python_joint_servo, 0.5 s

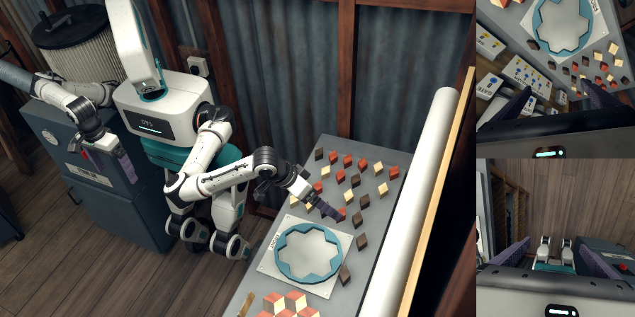R joints 134 3 -95 77 -47 97 -106, 370 42 1174, 0 0 -100, 0 -100 0, 128. L joints 91 5 61 102 -107 -87 37, 204 654 1107, -32 43 -84, -55 -81 -21, 128. Torso joints 343. Base. Camera 877 923 2073, -55 -43 -71, -47 87 -16
right.servo_j([2.333, 0.059, -1.664, 1.343, -0.819, 1.697, -1.843])
right.gripper.move(0.128)
left.servo_j([1.583, 0.095, 1.062, 1.784, -1.860, -1.515, 0.653])
left.gripper.move(0.128)
torso.move(0.343)
base.move(0.000, 0.000, 0.000)

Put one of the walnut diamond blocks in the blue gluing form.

left.servo_j([1.671, 0.197, 1.278, 1.703, -1.767, -1.649, 0.850])
